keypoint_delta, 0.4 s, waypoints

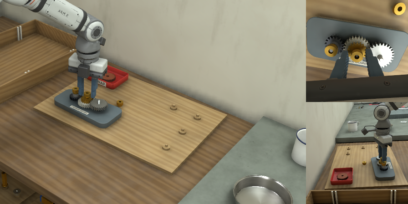R -133 866 1370, 0 100 0, 96 0 -27, 31. Base. Camera 948, 5 54 84, 100 -9 0

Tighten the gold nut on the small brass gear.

R500500500504499499495499501 B500500500
